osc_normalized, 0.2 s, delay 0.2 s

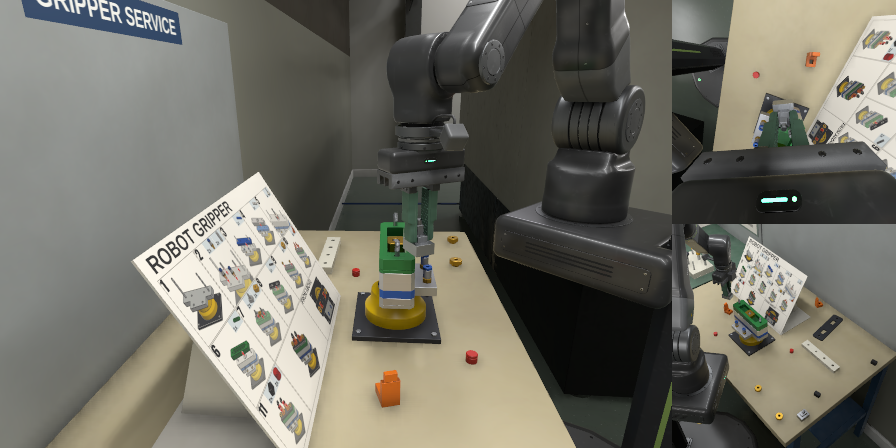R 99 420 993, -1 0 -100, 29 96 0, 15. Base. Camera -294 848 1201, 77 -55 -32, -59 -81 -3

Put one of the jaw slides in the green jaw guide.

[0.185, -0.078, 0.073, 0.005, 0.008, -0.226, 1.00, 0.000, 0.000, 0.000]
